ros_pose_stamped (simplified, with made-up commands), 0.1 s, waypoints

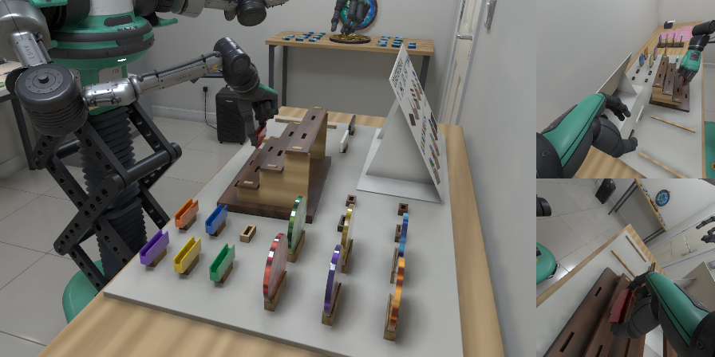R 463 25 128, 20 4 -98, -23 97 -1, 43, tips 15 7 125, 15 86 125, 6 45 62, -10 43 56, -22 42 51. L 501 429 315, -22 -31 -92, -82 57 0, 40, tips 15 -19 125, 23 -74 125, 6 -74 125, -10 -40 66, -22 -39 59. Base. Camera 929 -804 501, -42 78 -46, 88 47 1
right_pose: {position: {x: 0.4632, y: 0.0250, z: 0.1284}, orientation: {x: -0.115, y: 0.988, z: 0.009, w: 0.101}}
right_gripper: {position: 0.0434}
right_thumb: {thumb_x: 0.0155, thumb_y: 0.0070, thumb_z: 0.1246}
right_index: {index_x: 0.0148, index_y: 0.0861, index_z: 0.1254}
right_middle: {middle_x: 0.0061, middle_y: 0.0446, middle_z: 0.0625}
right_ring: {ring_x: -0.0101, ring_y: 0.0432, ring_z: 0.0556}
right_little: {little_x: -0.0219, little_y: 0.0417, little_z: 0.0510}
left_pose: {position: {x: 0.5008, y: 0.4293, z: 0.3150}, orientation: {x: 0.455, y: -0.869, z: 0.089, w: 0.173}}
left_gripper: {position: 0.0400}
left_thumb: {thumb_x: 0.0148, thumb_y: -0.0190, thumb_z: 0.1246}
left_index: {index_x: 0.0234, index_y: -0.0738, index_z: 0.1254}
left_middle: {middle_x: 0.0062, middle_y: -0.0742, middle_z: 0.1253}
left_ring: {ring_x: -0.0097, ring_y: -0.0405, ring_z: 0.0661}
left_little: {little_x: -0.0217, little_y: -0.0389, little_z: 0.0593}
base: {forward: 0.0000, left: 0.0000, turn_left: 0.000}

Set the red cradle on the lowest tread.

right_pose: {position: {x: 0.4713, y: 0.0616, z: 0.1213}, orientation: {x: -0.119, y: 0.987, z: 0.011, w: 0.105}}
right_gripper: {position: 0.0284}
right_thumb: {thumb_x: 0.0161, thumb_y: 0.0271, thumb_z: 0.1235}
right_index: {index_x: 0.0169, index_y: 0.0655, index_z: 0.1236}
right_middle: {middle_x: 0.0061, middle_y: 0.0446, middle_z: 0.0624}
right_ring: {ring_x: -0.0103, ring_y: 0.0435, ring_z: 0.0553}
right_little: {little_x: -0.0213, little_y: 0.0411, little_z: 0.0511}
left_pose: {position: {x: 0.5011, y: 0.4287, z: 0.3155}, orientation: {x: 0.453, y: -0.870, z: 0.090, w: 0.173}}
left_gripper: {position: 0.0402}
left_thumb: {thumb_x: 0.0147, thumb_y: -0.0188, thumb_z: 0.1246}
left_ring: {ring_x: -0.0098, ring_y: -0.0406, ring_z: 0.0657}
left_little: {little_x: -0.0215, little_y: -0.0389, little_z: 0.0593}
base: {forward: 0.0001, left: 0.0003, turn_left: 0.000}
